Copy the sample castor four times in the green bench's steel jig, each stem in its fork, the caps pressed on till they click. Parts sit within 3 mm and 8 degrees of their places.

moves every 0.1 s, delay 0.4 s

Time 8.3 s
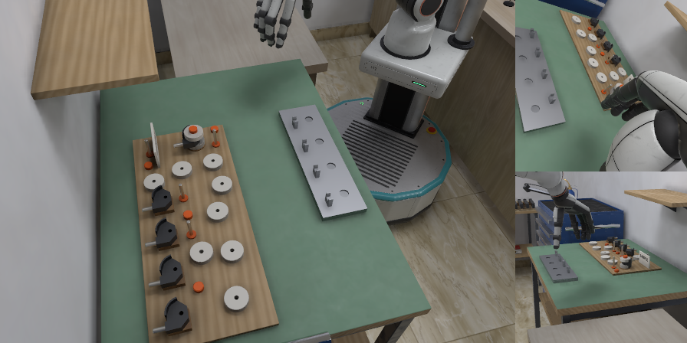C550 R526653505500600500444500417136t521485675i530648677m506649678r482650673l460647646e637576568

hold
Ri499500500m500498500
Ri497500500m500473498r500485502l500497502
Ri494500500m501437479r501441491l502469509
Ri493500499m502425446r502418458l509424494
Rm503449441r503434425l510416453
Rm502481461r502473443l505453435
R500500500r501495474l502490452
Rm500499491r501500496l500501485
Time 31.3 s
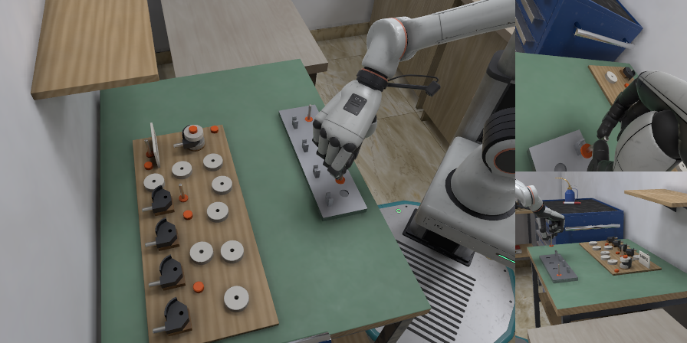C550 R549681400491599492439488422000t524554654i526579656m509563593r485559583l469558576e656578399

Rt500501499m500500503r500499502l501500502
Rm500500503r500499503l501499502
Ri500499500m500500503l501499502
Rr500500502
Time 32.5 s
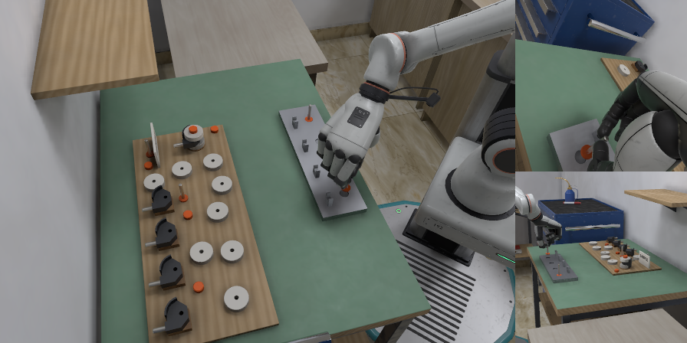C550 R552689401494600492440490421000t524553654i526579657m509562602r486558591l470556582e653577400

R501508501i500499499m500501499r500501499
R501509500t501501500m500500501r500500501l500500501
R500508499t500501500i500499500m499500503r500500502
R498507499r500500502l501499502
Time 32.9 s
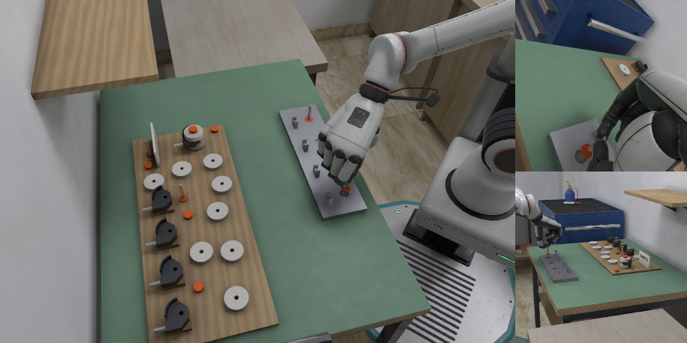C550 R552690402494599492440490421000t524553654i527579657m509562598r486558588l470557579e653577400

R498505499m500500502r500500502
R499503500m500500502l500499502
Rt500501500m500500502r500500501
Ri500499499m500500502r500500501
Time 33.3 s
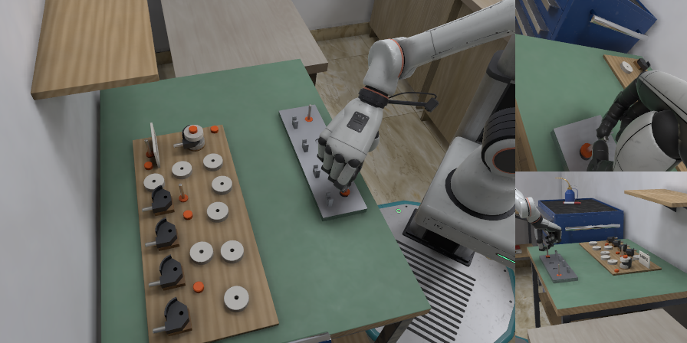C550 R552693402494599492440490421000t524553655i526579657m509562598r486558588l470557579e651577401

Rr500500501l501500501
Rr500500501
Rm500500501
R500501500t501500500i500499500
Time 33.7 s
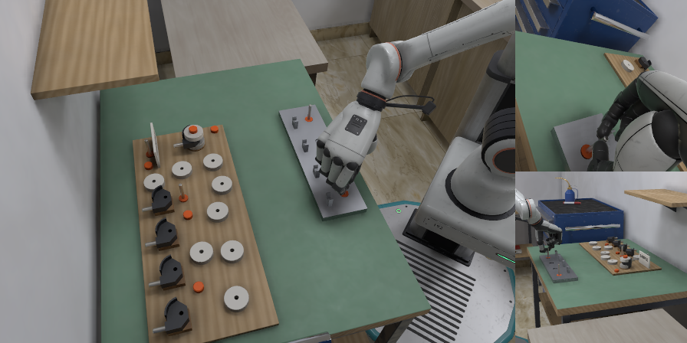C550 R552695402494600492440490421000t524553655i526579657m509562601r486558590l469556581e649577402

Rt500499500i500499500m500500499l499500500
R500501500i500501500m500500499
Rt500498500i500502500r500500499
Rt500498500i500503500l501500500
Rt500496500i499504500m500500501r500499500
R500495499t500494500i499506500m500500502r500500502l501500501
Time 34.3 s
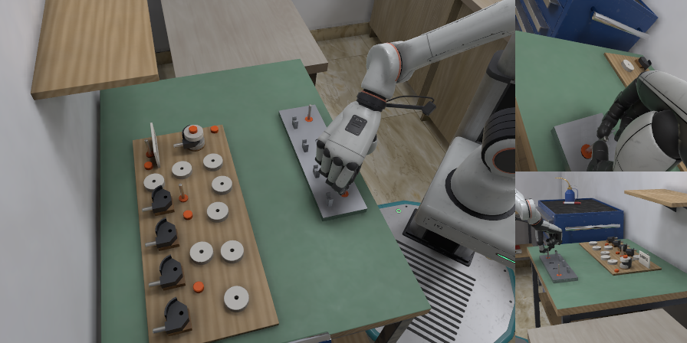C550 R552695402494599492440490421000t524553655i526580657m509562602r486558591l470556582e649577402

R500486499m500500503r500500503l500500502
R493480500500502500500
R481479500500506500500
R468483499500511499500t501500500
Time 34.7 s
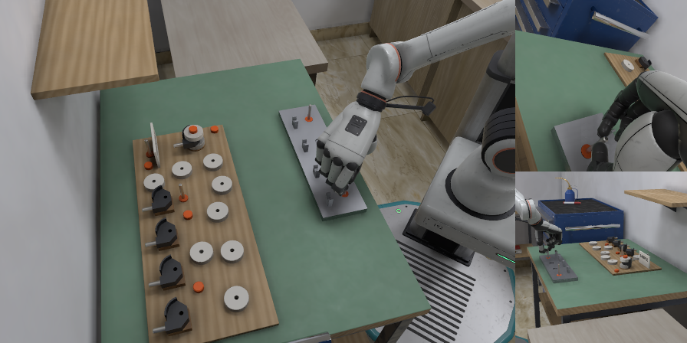C550 R552695402494599492440490421001t524550655i526583657m509562602r486558590l470556582e649577402

R461491499500515500500m500500501
R459497498500518501500
R461499498500519501500
R463499499500519502500i500500499
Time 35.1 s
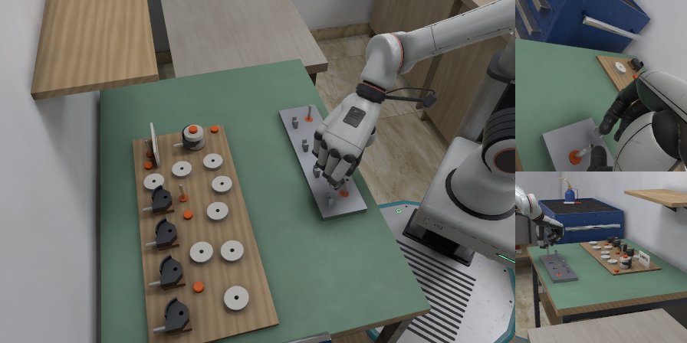C550 R548688402493599492436490424008t524545655i525587657m509562605r486558593l469555584e652577401

R465499499501519502500
R467499499501519502500
R468499499501519502500
R471500499501517502500
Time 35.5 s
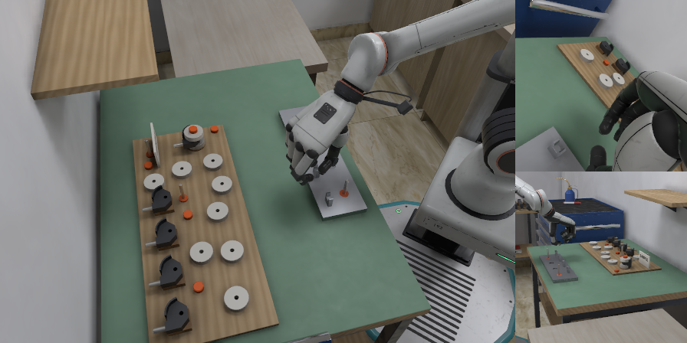C550 R531686402494600494419491442008t525545655i525588657m509561605r486558593l469556584e646576404

R474499498501515503500
R476499498501514502500
R479499499501513502500
R481499499500511502500
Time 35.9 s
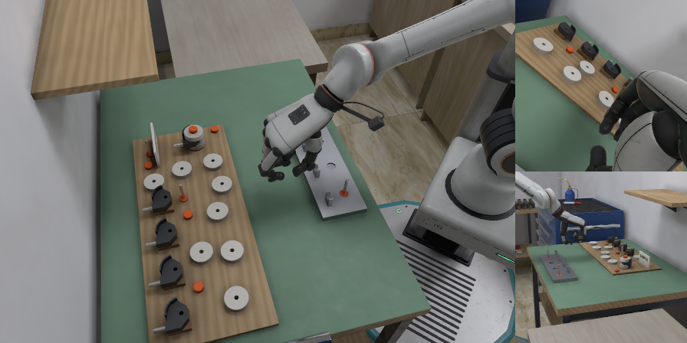C550 R516686402493600496406492467008t525545655i525587656m509561605r486558593l469556584e639576406

R483499498500510501500
R483500498501510501500
R483500498501510501500
R482500499501510501500
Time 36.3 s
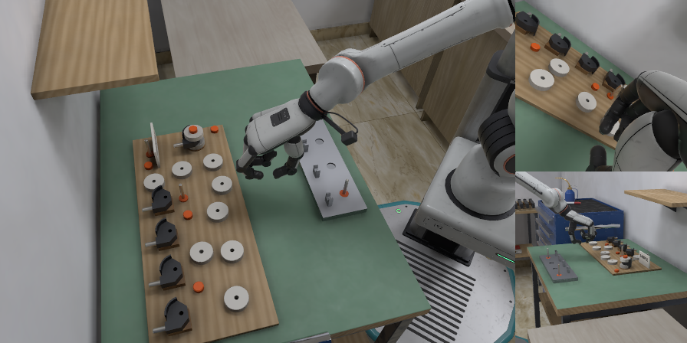C550 R505686402492600499401491488008t525545655i525587656m509561605r486558593l469556584e633576406

R482500500501511501500
R479500500500513501500
R474499499500515501500
R470500500501516500500
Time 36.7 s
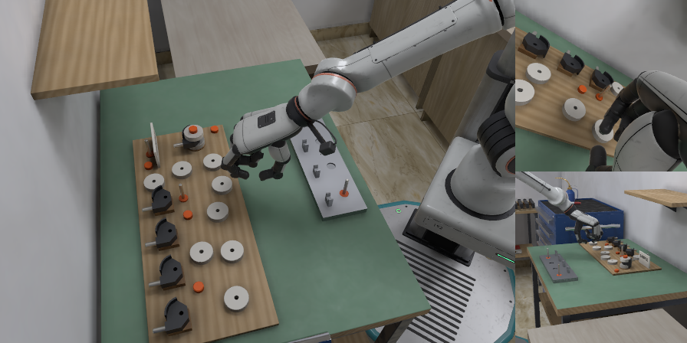C550 R498686401491600500400491501008t525545655i525587656m509561605r486558593l469556584e627577406

R466500499502517500500
R463500499502519501500
R461500499501519501500
R461501499501517501500
